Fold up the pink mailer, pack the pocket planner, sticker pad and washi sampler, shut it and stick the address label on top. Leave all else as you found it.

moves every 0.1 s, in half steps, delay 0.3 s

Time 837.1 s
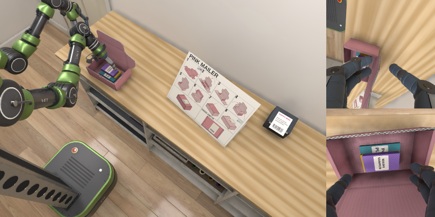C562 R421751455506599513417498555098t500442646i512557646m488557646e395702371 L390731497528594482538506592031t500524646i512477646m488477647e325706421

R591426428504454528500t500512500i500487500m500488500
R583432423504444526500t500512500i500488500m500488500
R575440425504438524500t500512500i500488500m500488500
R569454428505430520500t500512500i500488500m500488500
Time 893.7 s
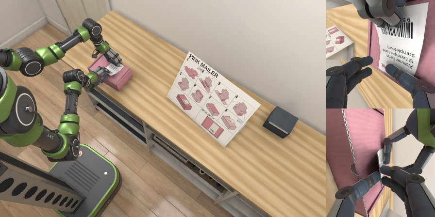C562 R420756443551541576523409534000t500491645i512509646m488508647e401717321 L434757459561568459443573538022t500517644i512478646m488478646e349699414

R502488502t500484500 Lt500520505
R498488498t500489500 Lt500522505
R496490494t500492500m500501500 Lt500523505
R493492488i500501500 Lt500523504
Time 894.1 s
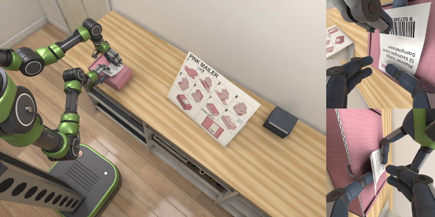C562 R421754444551540576523409533029t500475645i512521647m488522647e401717321 L434757459561568459443573538023t500517644i512478646m488478646e349699415

R489494483t500499500 Lt500524504
R485496477t500502500 Lt500525504
R482500473t500504500 Lt500526504
R478502467t500506500 Lt500527504
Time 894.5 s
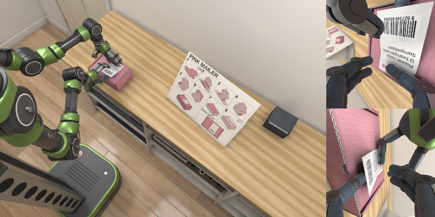C562 R420753443551540576522408533040t500466645i512524647m488524647e401717321 L434757459560568459443573538023t500518644i512478646m488478646e349699415

R474502460t500506499 Lt500528504
R473500458t500506499 Lt500529504
R476500462t500506498 Lt500530504
R480500471t500506498 Lt500531504
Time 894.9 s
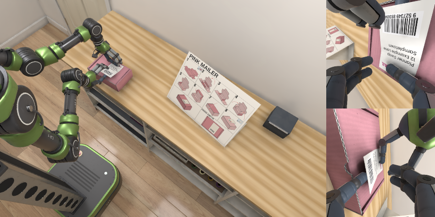C562 R418753440551539576522408532037t500470647i512524647m488524647e401717318 L434757459560568459443573538024t500518644i512478646m488478646e349699414

R487498479 Lt500532504
Rt500501500 Lt500532503
Rt500499501
Lt500531503
